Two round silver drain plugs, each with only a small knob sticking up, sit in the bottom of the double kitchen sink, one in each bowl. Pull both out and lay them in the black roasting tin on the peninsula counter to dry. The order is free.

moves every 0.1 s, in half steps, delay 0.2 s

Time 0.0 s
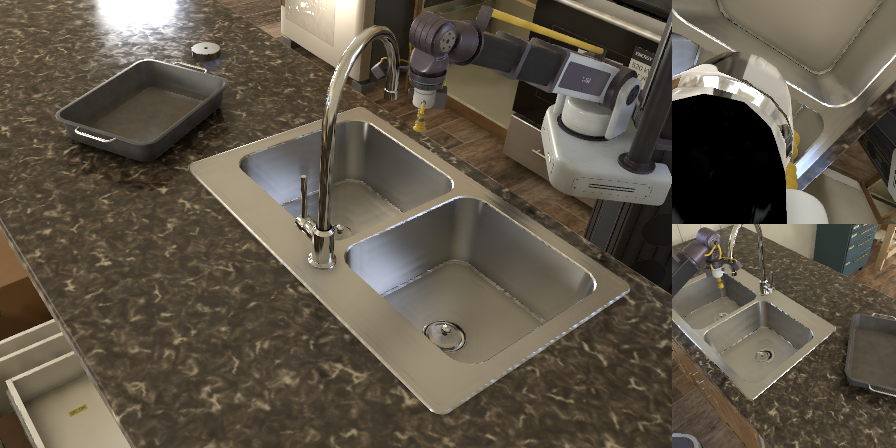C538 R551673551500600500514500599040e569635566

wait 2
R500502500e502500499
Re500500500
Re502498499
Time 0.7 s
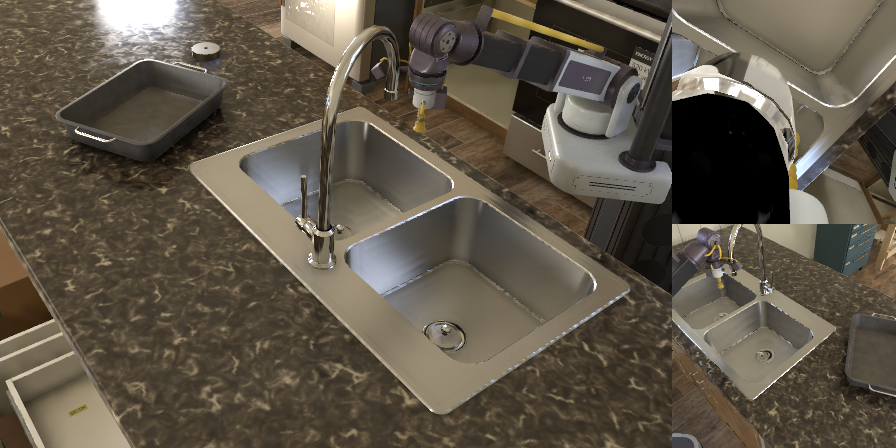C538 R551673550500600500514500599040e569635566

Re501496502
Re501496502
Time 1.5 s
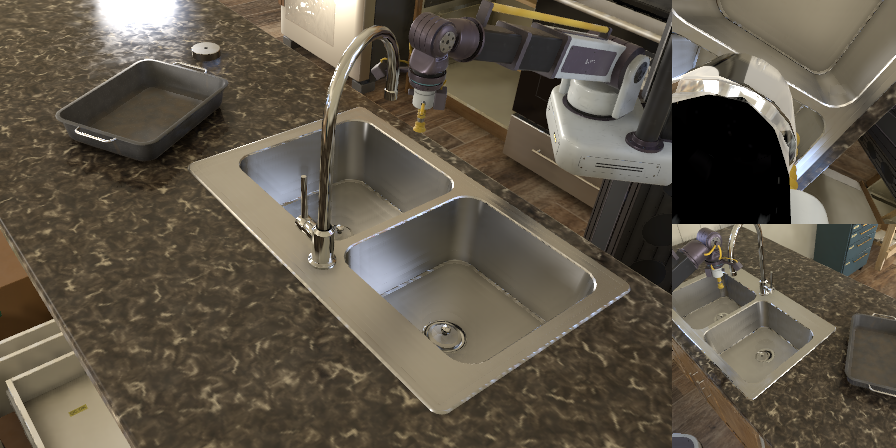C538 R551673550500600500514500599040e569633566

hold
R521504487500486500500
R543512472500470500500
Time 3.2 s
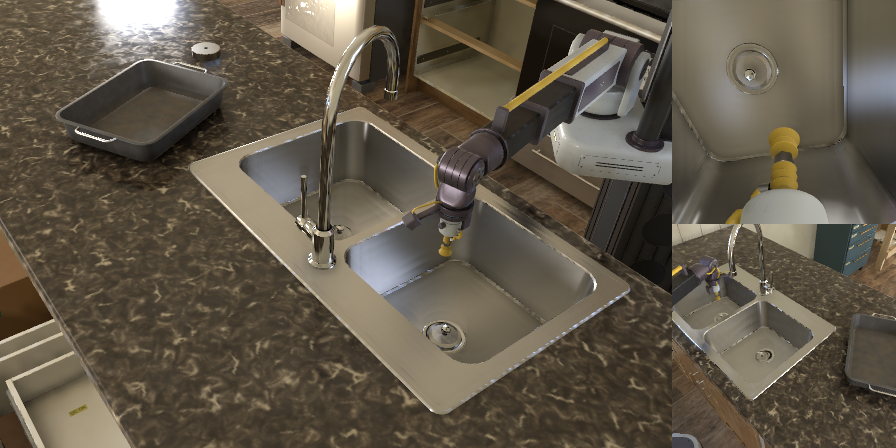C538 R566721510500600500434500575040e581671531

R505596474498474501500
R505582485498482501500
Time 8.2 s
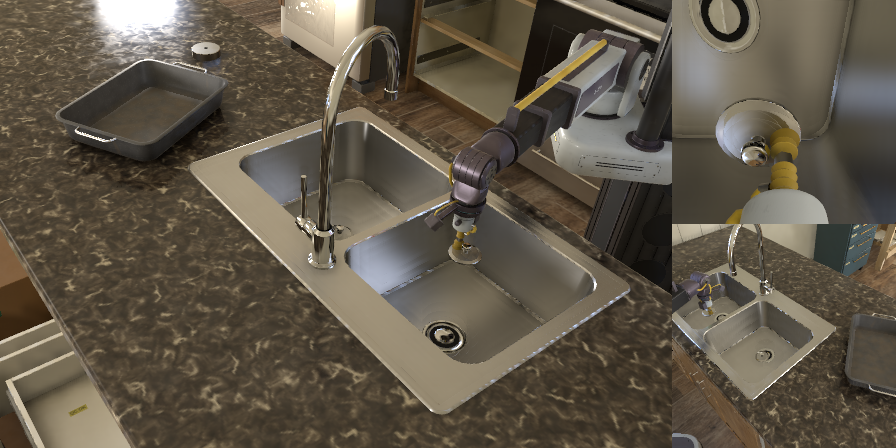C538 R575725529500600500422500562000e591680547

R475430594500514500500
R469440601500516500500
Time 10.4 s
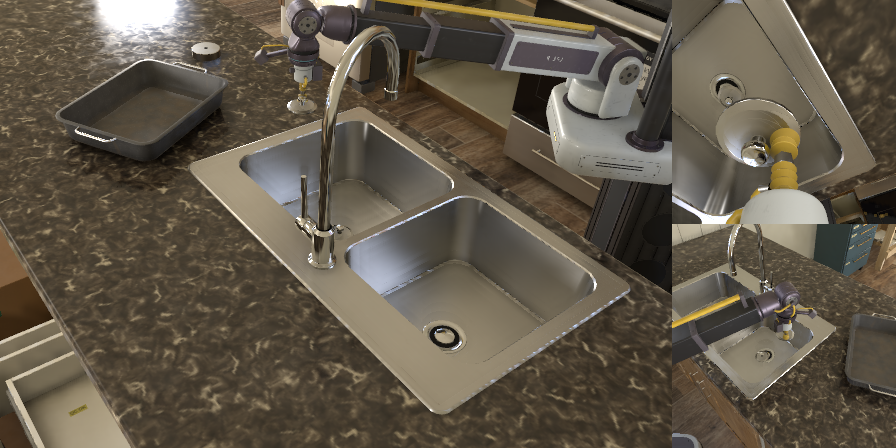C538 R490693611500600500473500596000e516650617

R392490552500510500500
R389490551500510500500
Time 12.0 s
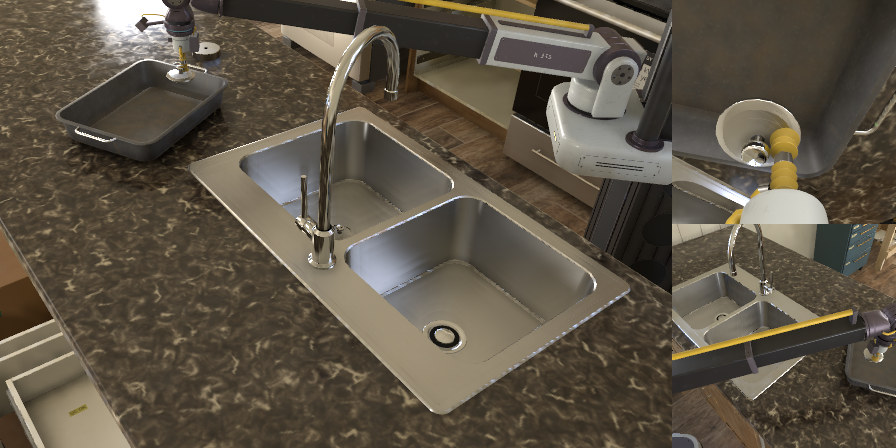C538 R420694644500600500492500600000e444649646

R492516501
R483538507
R470566512500502500500
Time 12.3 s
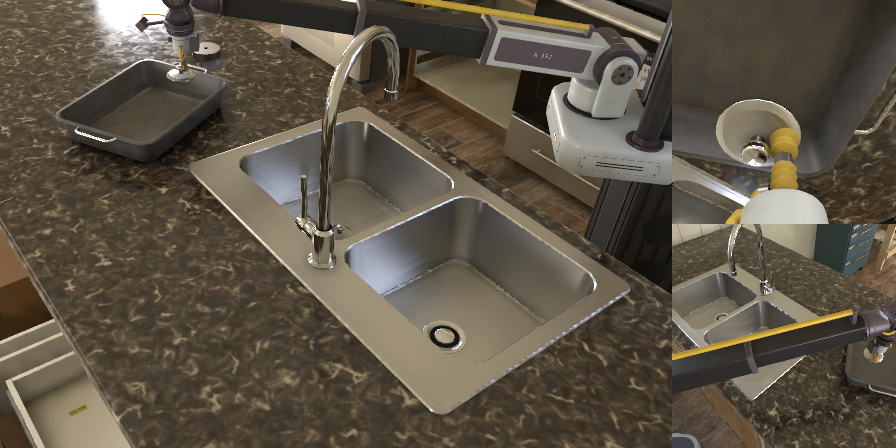C538 R420694644500600500492500600000e444649646

R467582515
R471584514500502500500
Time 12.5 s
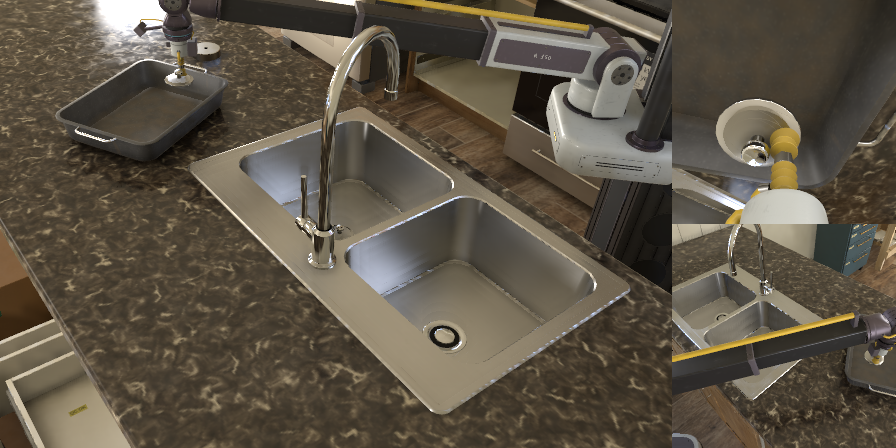C538 R418699644500600500492500600000e443652646

R478572511
R487554505
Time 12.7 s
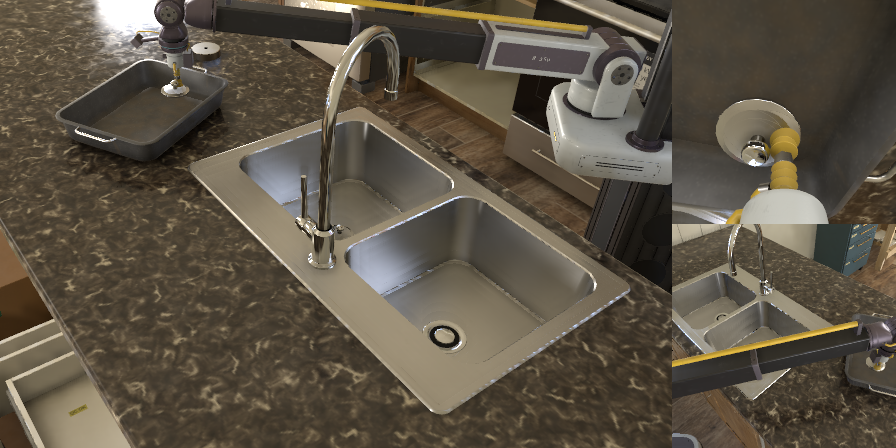C538 R414708646500600500493500600000e440660647

R493536503
R498518501
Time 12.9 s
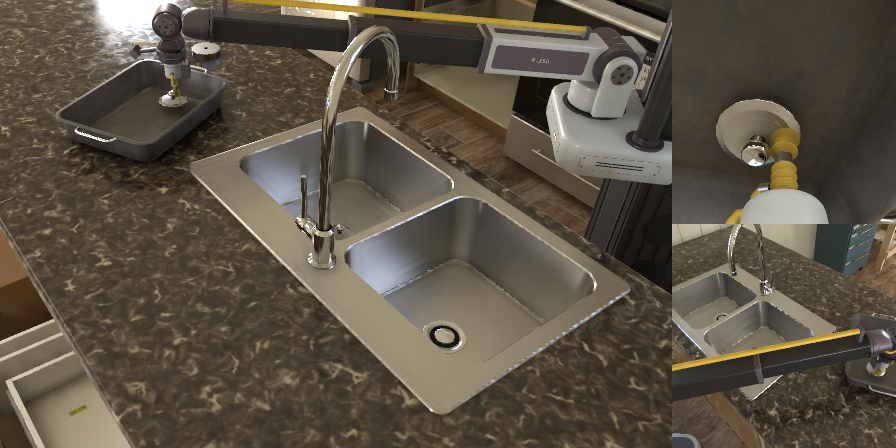C538 R412714647500600500493500600000e437667648

hold
hold
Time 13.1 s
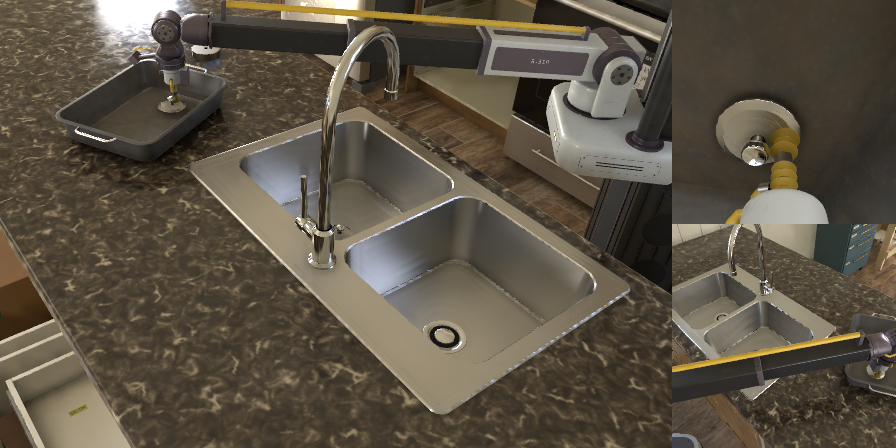C538 R412718647500600500493500600000e437670649

R500500500500500500530
R500498500
hold
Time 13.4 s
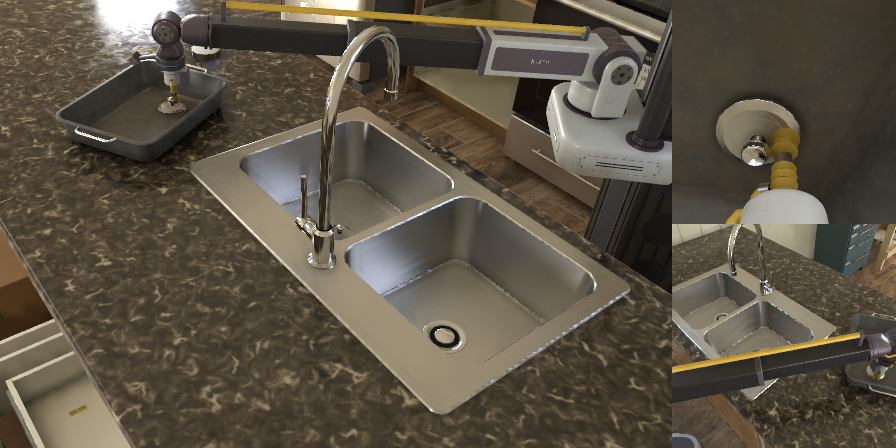C538 R412718647500600500493500600000e437671649

hold
hold
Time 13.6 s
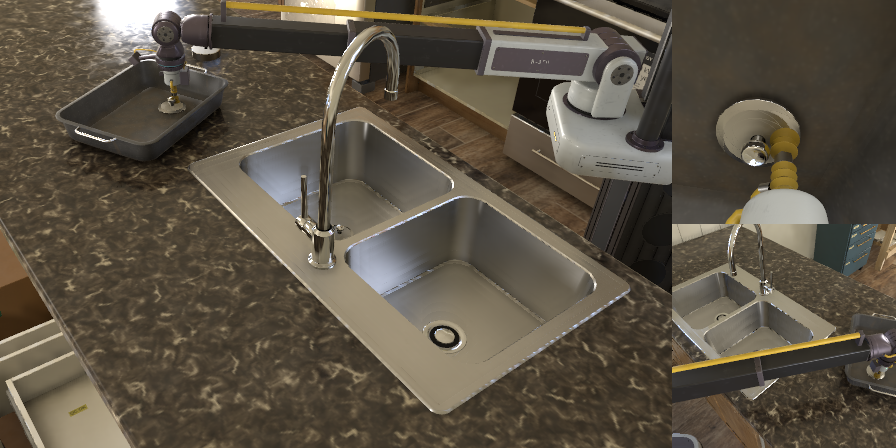C538 R412718647500600500493500600000e437671649

hold
hold
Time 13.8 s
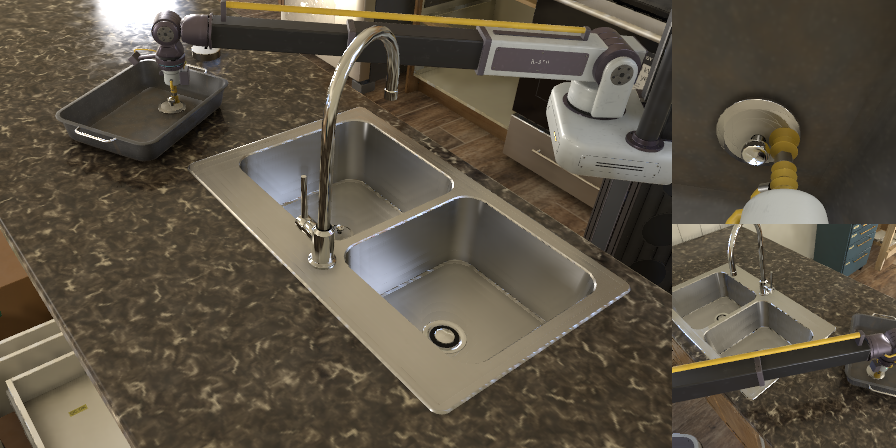C538 R412718647500600500493500600040e437671649

hold
R503498507500502500500
R503490514
R502468516
R504442509
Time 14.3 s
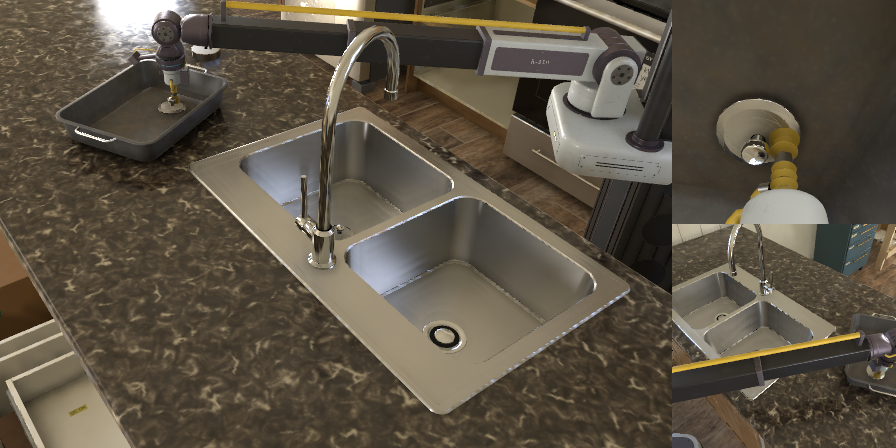C538 R412718647500600500494500600040e437671649

R517420495
R535412480500498500500
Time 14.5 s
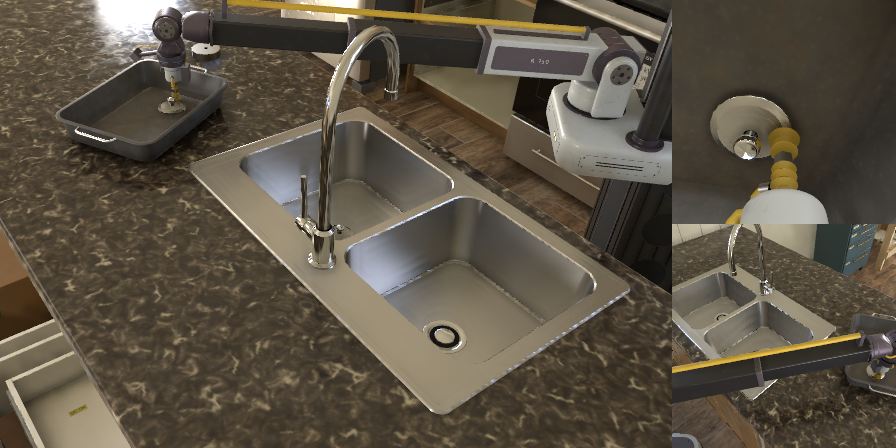C538 R412715649500600500494500600040e437668650

R560422461500496500500
R579442449500494500500
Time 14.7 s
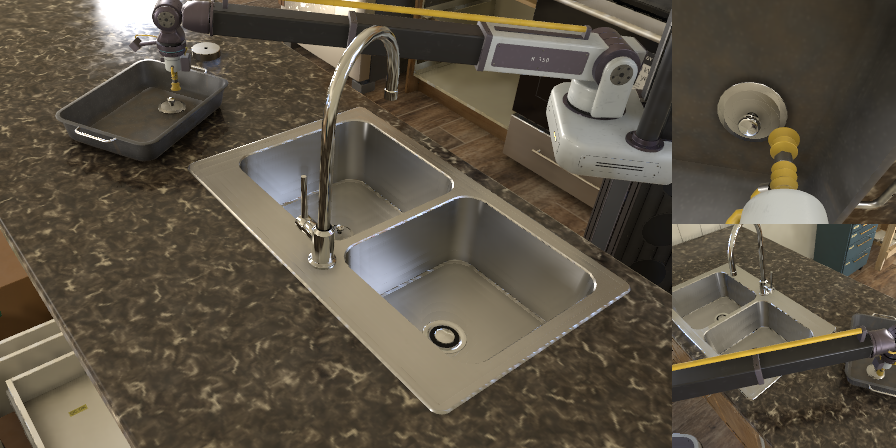C538 R413708649500600500494500600040e438661651

R593464441500492500500
R598480437500492500500
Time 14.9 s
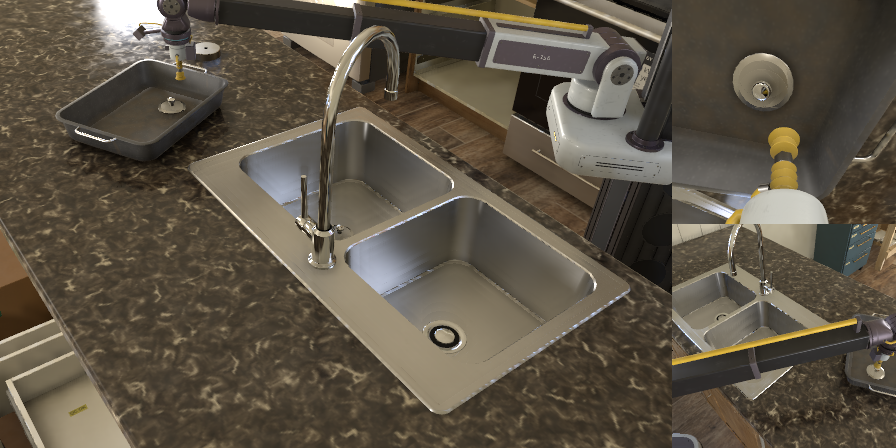C538 R418699646500600500493500600040e443654647

R599492436500492500500
R599502436500492500500
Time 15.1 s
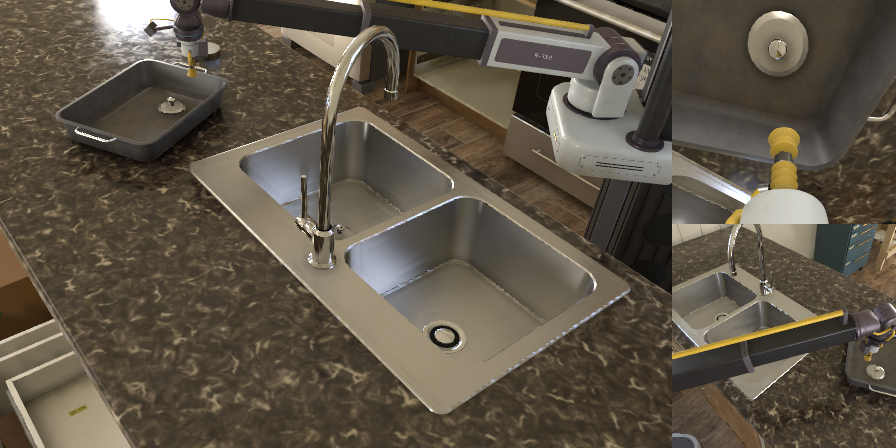C538 R427695640500600500490500600040e452650642

R598512437499490498500
R598520437499490498500
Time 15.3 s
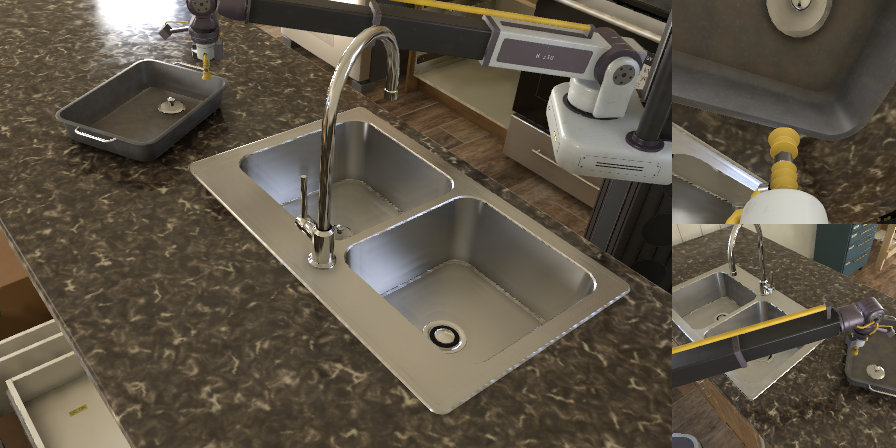C538 R438694633499600500488500599040e462650637

R598526437500490500500
R598530437500490500500
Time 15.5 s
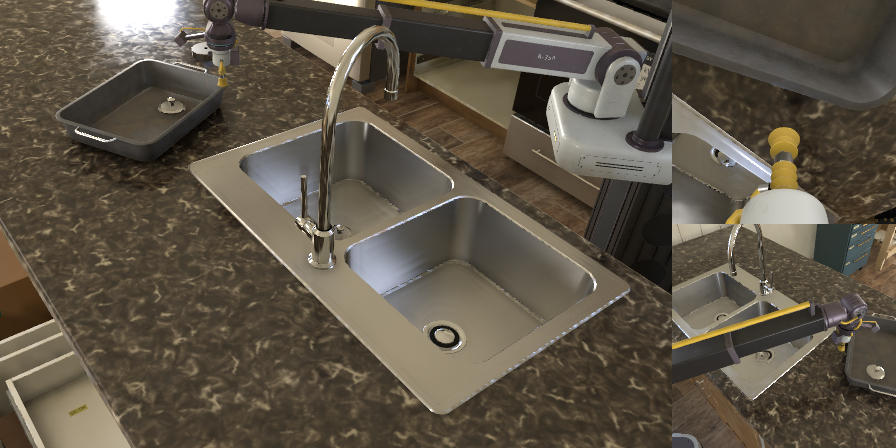C538 R447695627500600500484500599040e472651631

R596534440500490500500
R595538440500490500500
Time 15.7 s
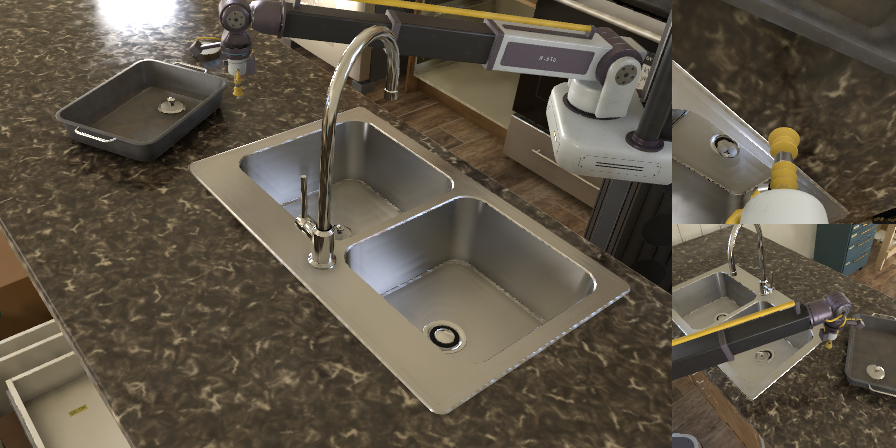C538 R457698621500600500481500598040e482653626

R593540441500490500500
R592544439499488498500
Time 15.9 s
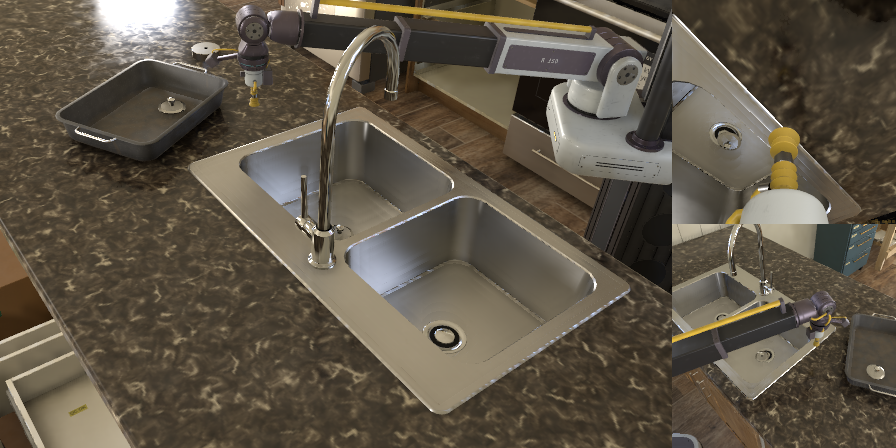C538 R467701615500600500477500597040e491656620

R589550443499488498500
R588554445500488500500
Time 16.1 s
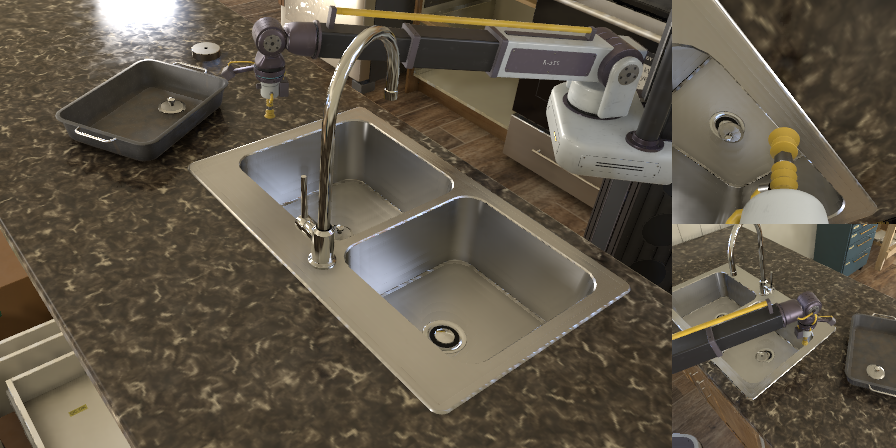C538 R476705609499600500474500597040e500660615

R586556446500490500500
R584562447500490500500
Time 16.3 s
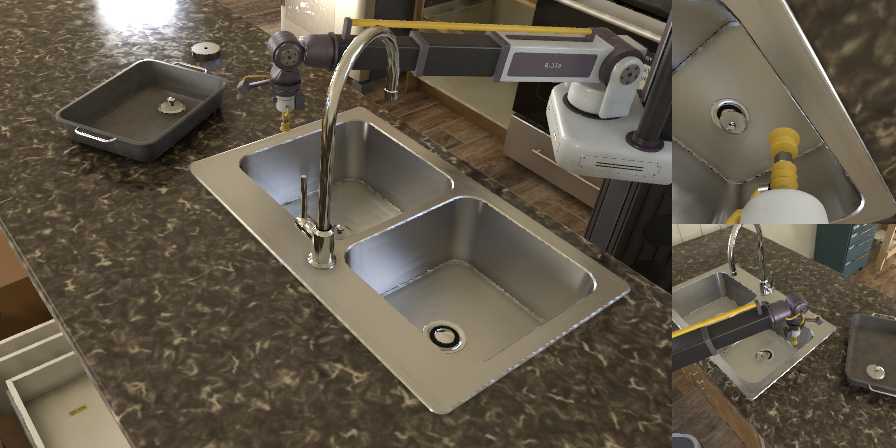C538 R485710603500600500470500595040e509664610

R581570448500490500500
R578576452500488500500
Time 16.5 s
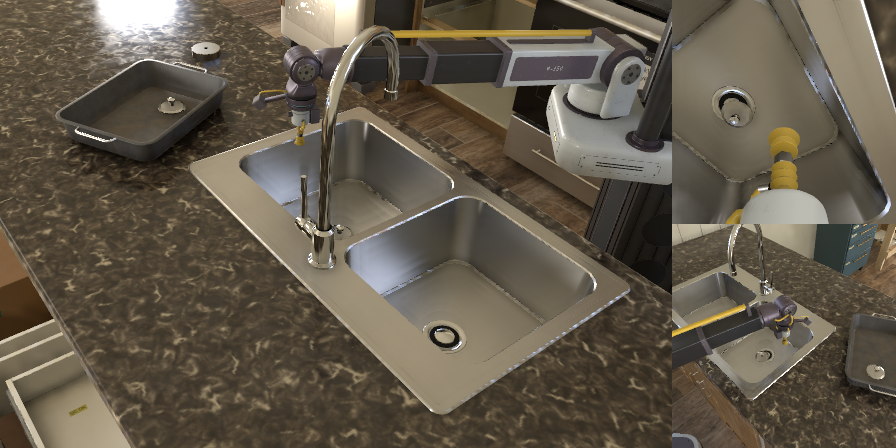C538 R494716597500600500466500594040e518669606

R570582459499490498500
R559586465499490498500
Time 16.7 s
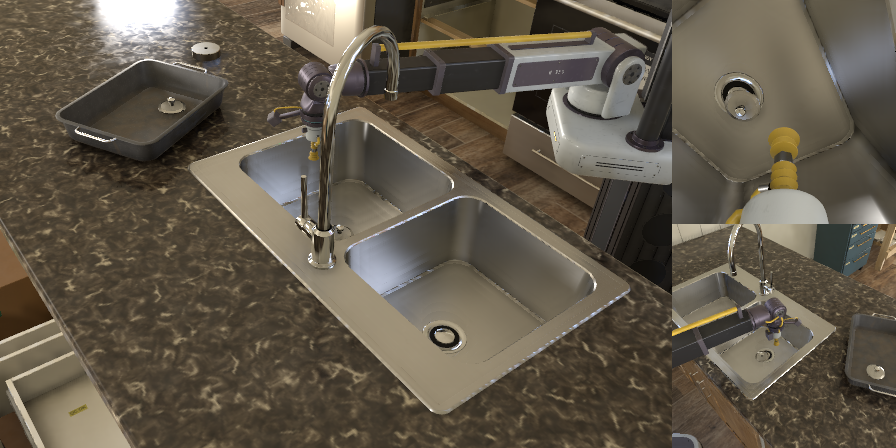C538 R502722592500600500463499593040e526675601

R542582475
R529576482498496501500
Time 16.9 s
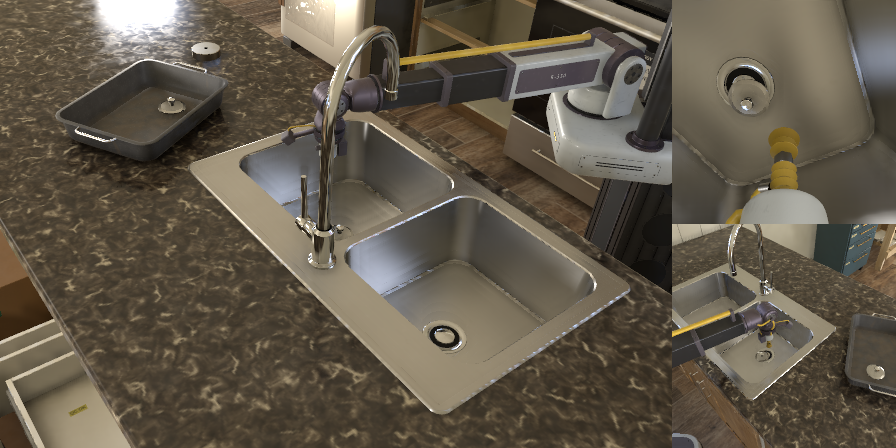C538 R510731588500600501459500591040e532682598

R514558492
R506542498
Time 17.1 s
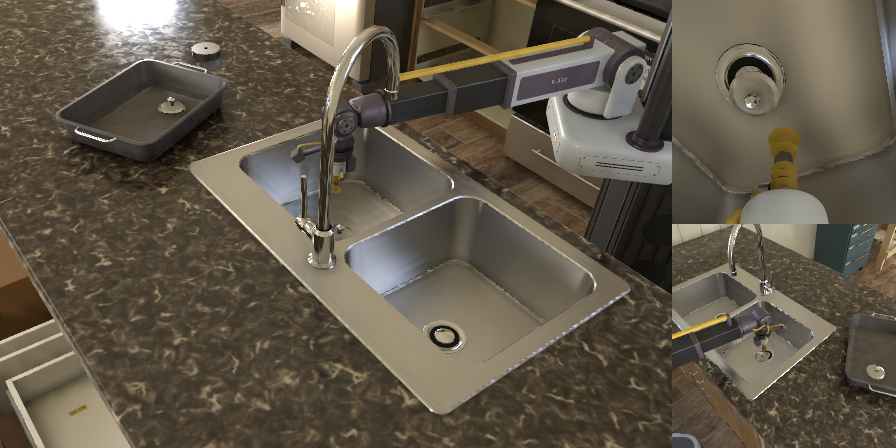C538 R514739585500600500457500590040e537690595

R500522500
hold
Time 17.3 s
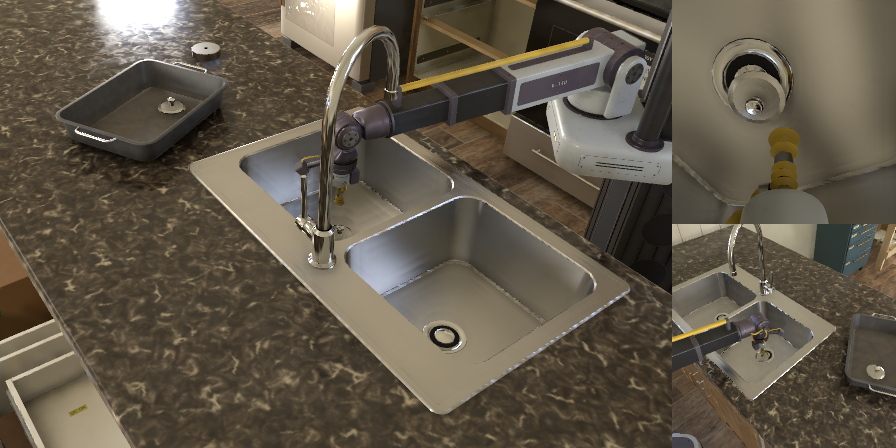C538 R516746584500600500457500590040e539695595

R500500500
hold
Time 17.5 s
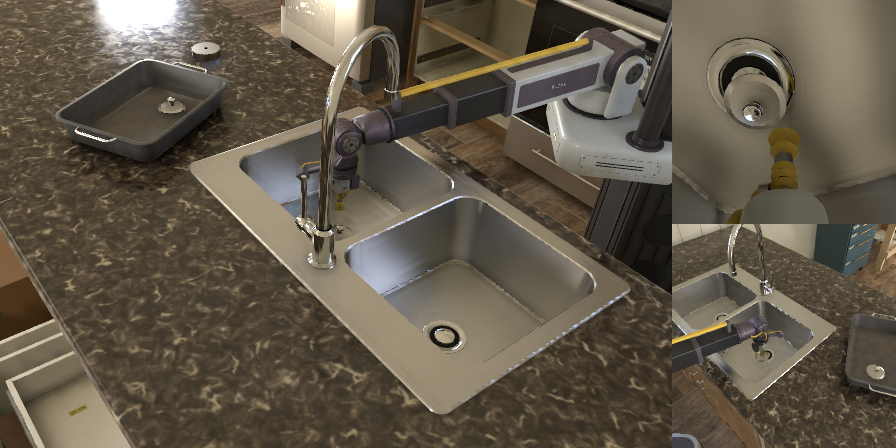C538 R516748584500600500457500590040e539698595

hold
R499516496
R497534493500498500500
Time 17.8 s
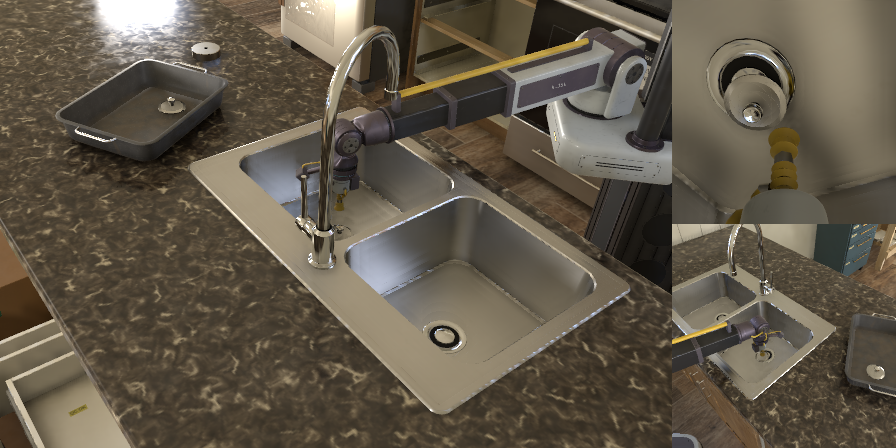C538 R516748584500600500457500590040e539698595

R495546493
R499546496
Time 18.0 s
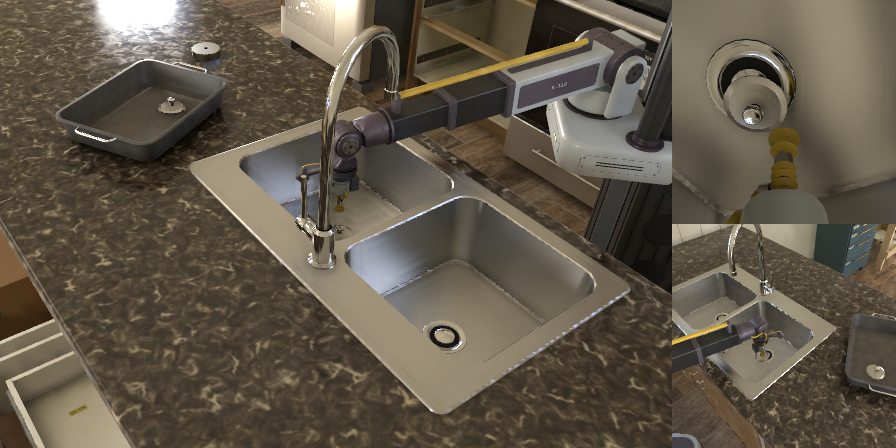C538 R516750583500600500457500590040e539699595

R500540500
R502532499
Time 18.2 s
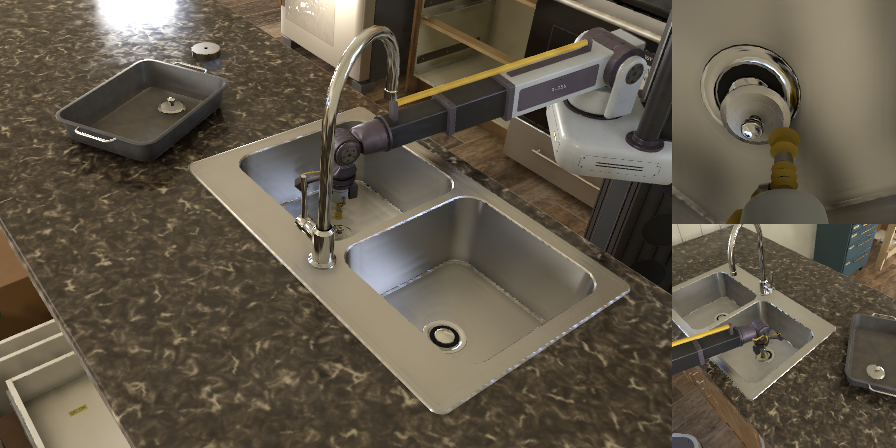C538 R516755583500600500456500590040e538703594

R501518493
R502506488500498500500
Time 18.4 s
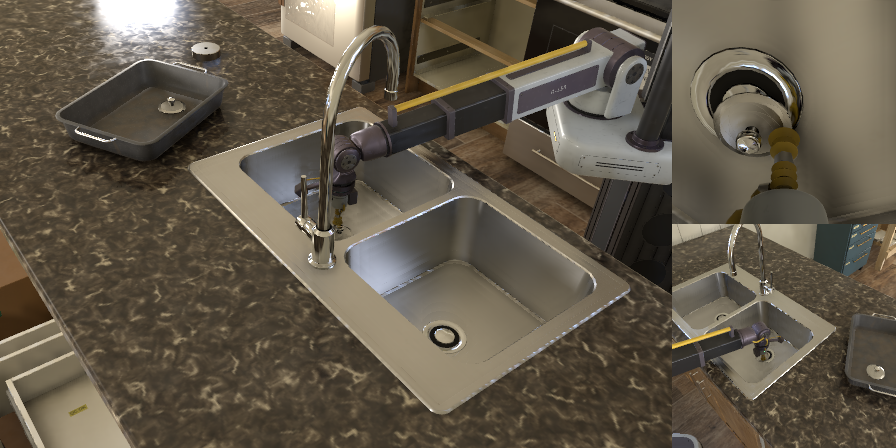C538 R516759583500600500456500590040e538707594

R501502491
R500500496
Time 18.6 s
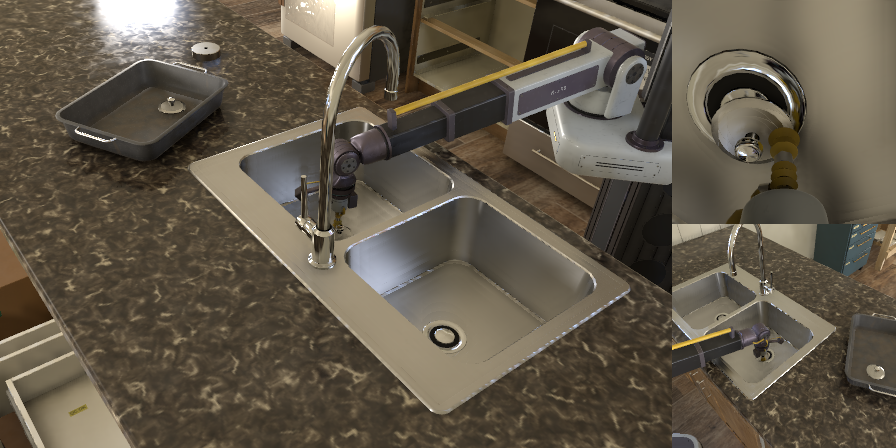C538 R516761582500600500456500590040e538708593

hold
hold
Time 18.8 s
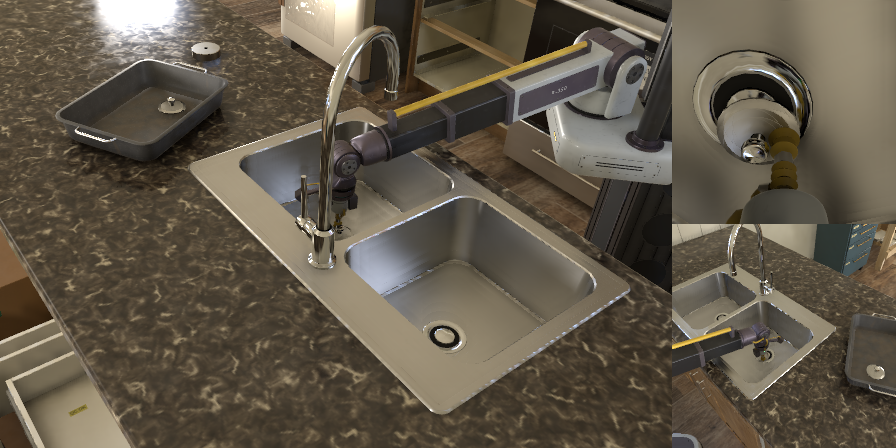C538 R516761581500600500455500589040e538709592

hold
R500502500500500500460
R500506500
hold
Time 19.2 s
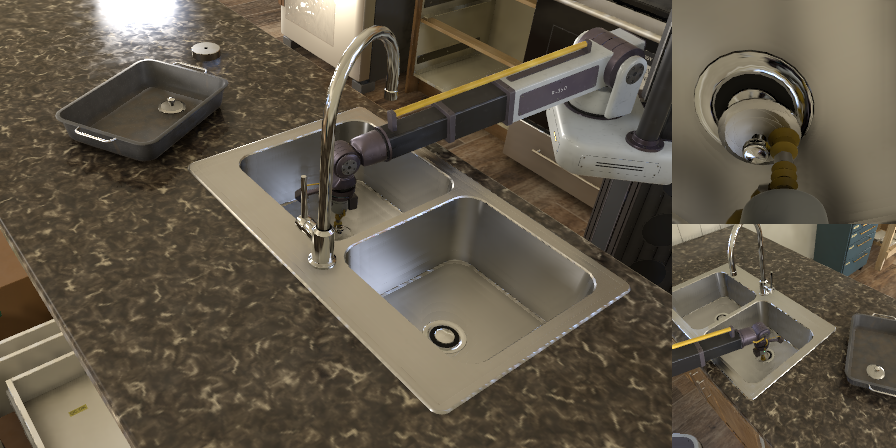C538 R516761581500600500455500589040e538709592

hold
hold
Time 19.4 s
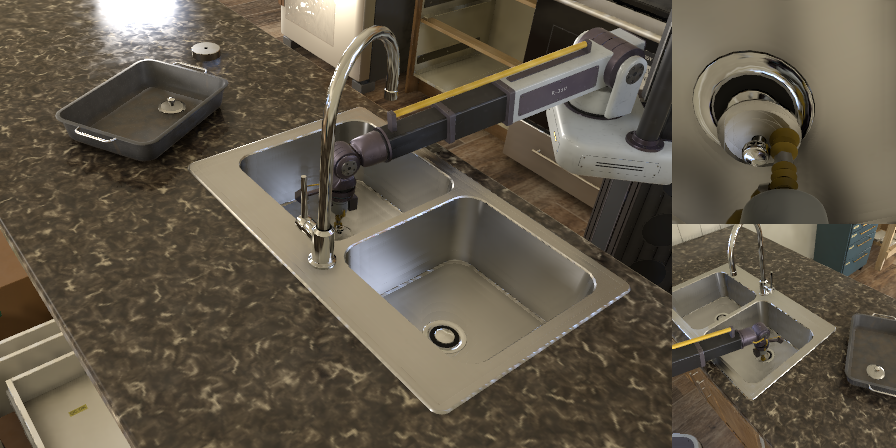C538 R516761581500600500455500589000e538709592

hold
hold
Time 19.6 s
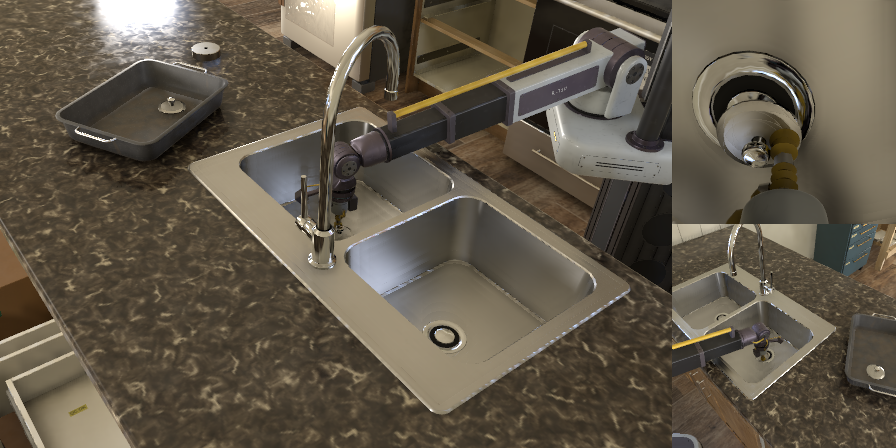C538 R516762581500600500455500589000e538709592

R499478503
R496456501
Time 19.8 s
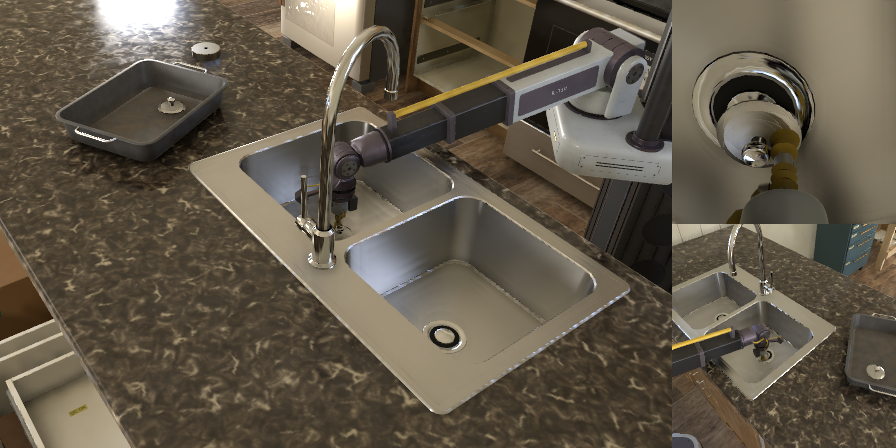C538 R516762581500600500455500589000e538709592

R487426505500502500500
R473406509500504500500
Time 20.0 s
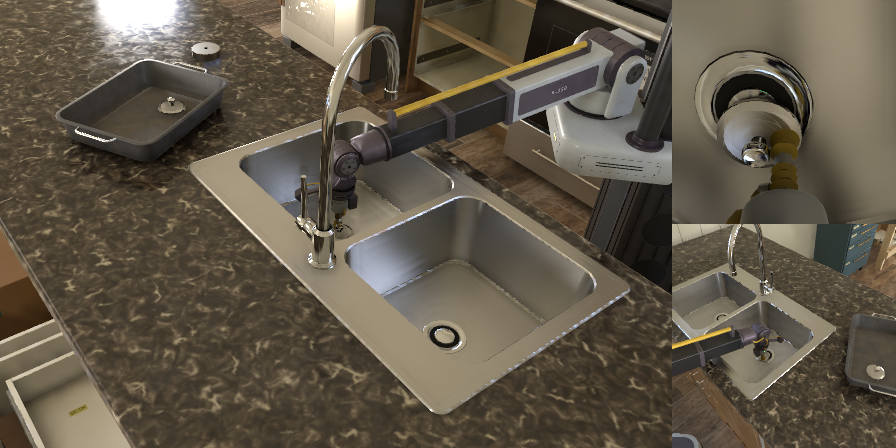C538 R516759581500600500455500589000e538708592

R457396515500506500500
R445398520500506500500
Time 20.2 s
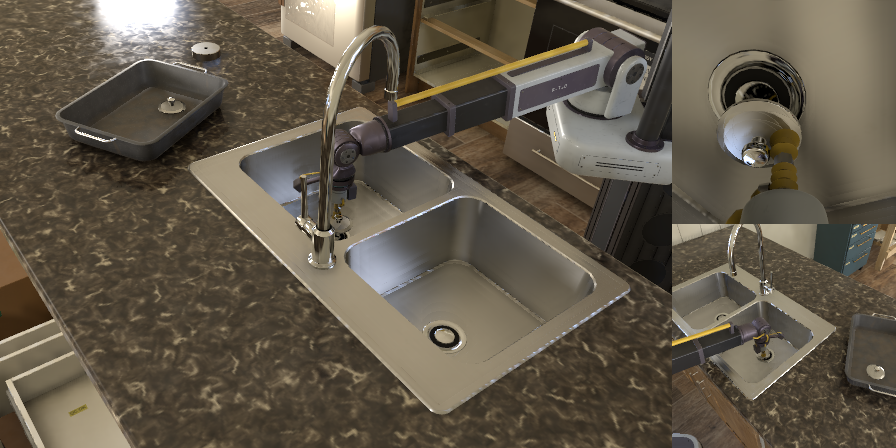C538 R514751582500600500456500590000e537703593

R436404523500506500500
R429408526500508500500
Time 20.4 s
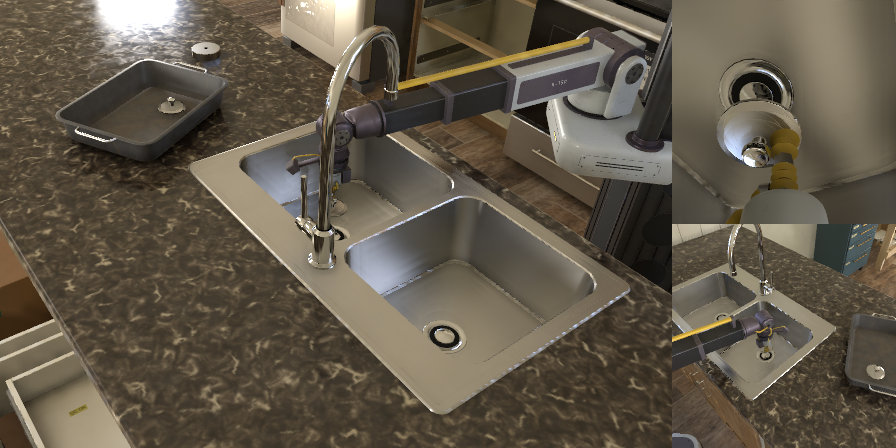C538 R510741583500600500458500591000e534693594

R423412529502508499500
R418418531502508499500
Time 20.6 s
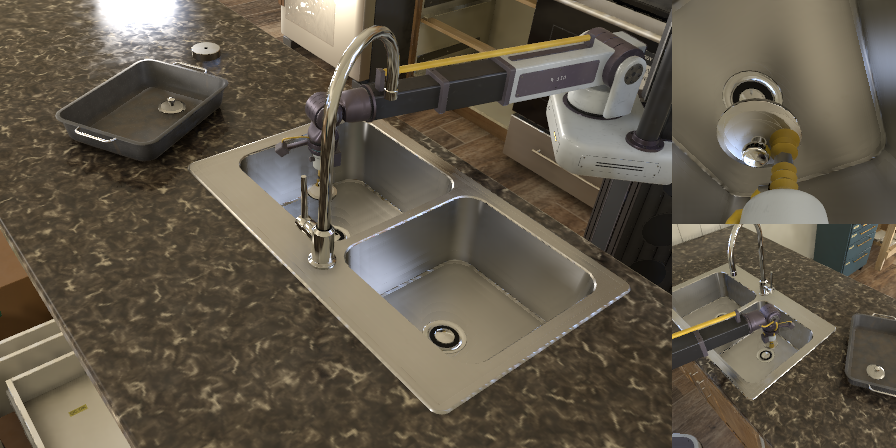C538 R503731586500600499459500591000e528685595

R414424532500508500500
R411428536500510500500
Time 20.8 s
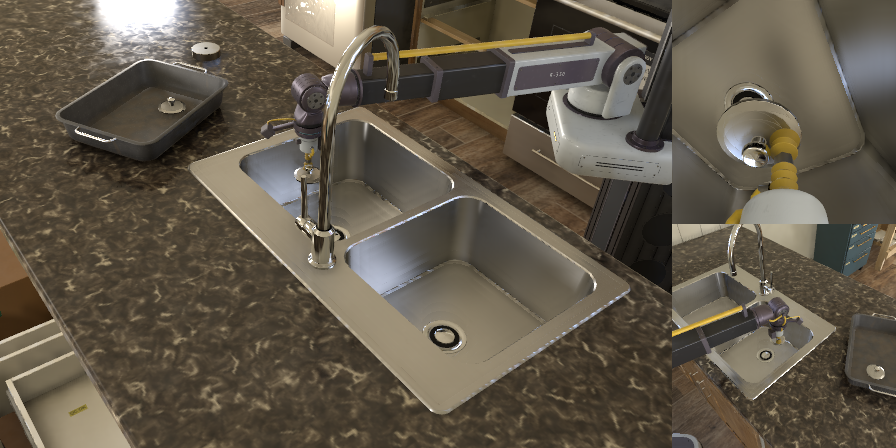C538 R495722589500600500462500593000e520677598

R408434539500510500500
R406440540501510502500
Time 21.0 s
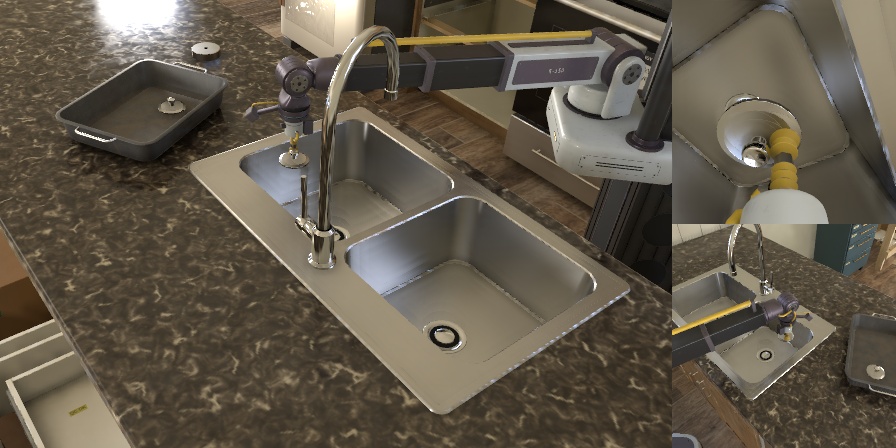C538 R486715592500600500465500594000e512670600

R403446543501508502500
R401448544500508500500
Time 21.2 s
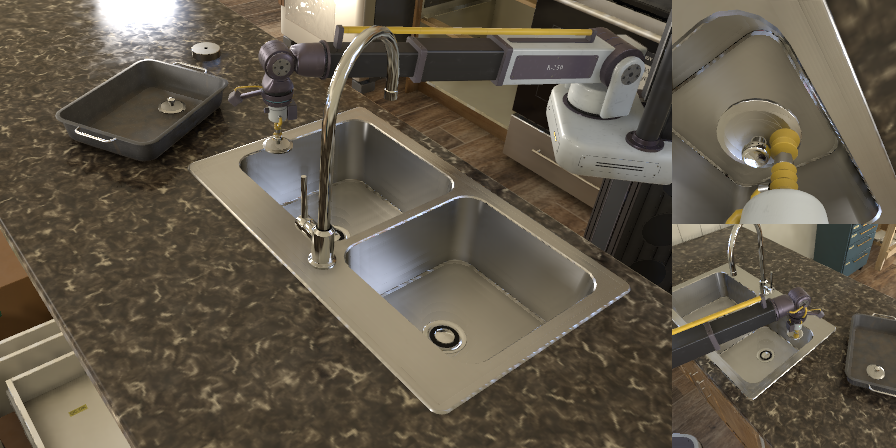C538 R477708596501600500468500595000e503664603

R401454544500508500500
R399458545500510500500
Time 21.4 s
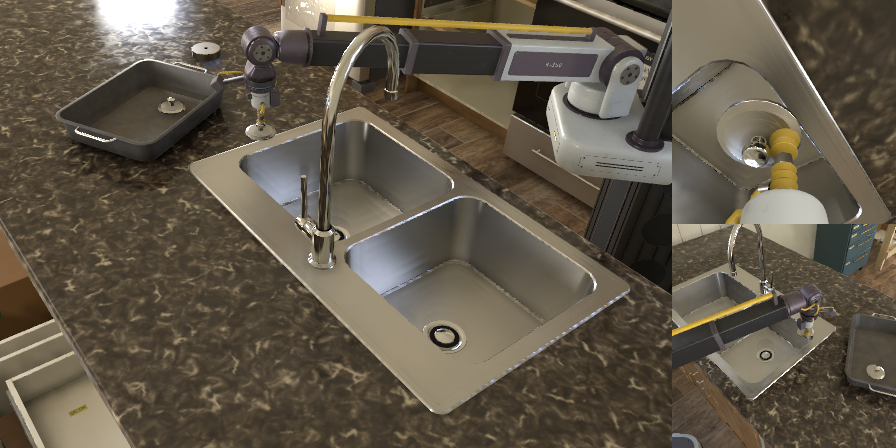C538 R467703600500600500471500596000e494659606

R396460548500510500500
R395464549500508500500
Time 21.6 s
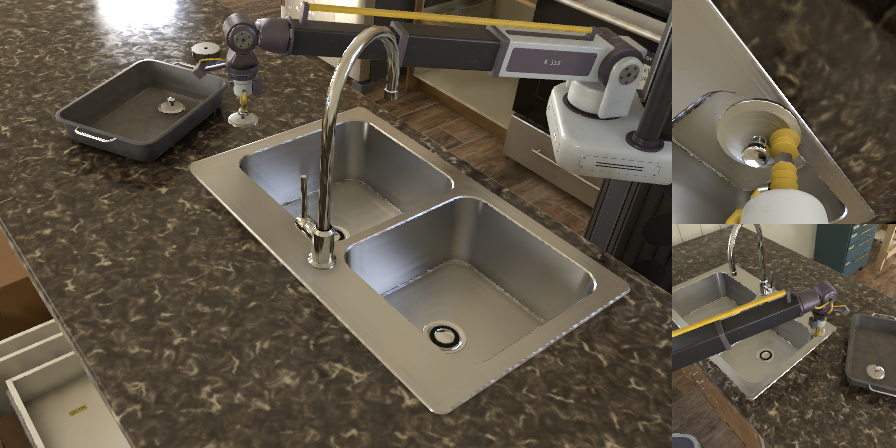C538 R457699604500600500474500597000e484655610

R395472549501508502500
R395480549501508502500
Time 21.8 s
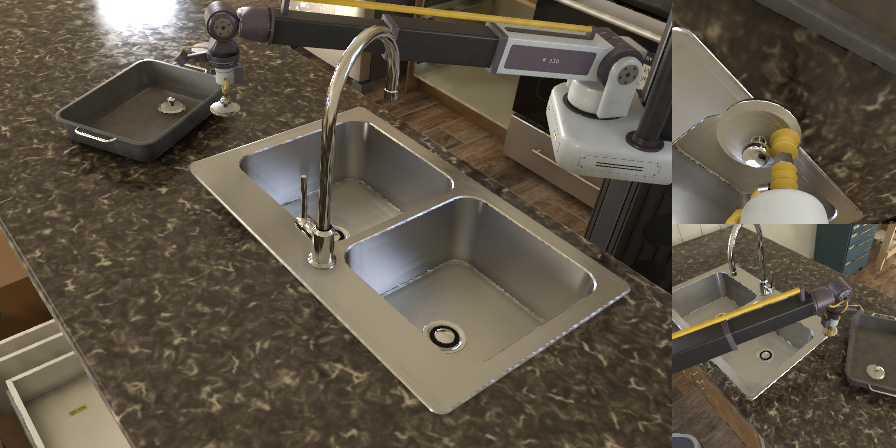C538 R447695609500600500477500597000e473651614

R393490550500508500500
R393502550500508500500
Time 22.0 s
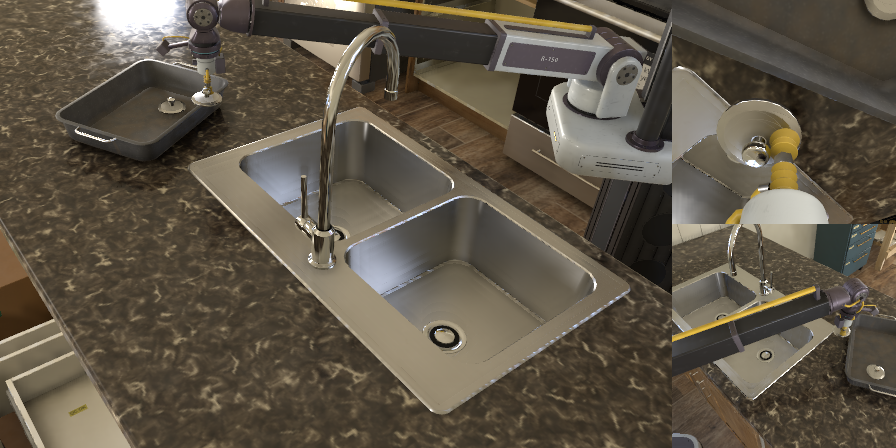C538 R436692614500600500480500598000e463648618

R402526546500506500500
R418548537501506502500
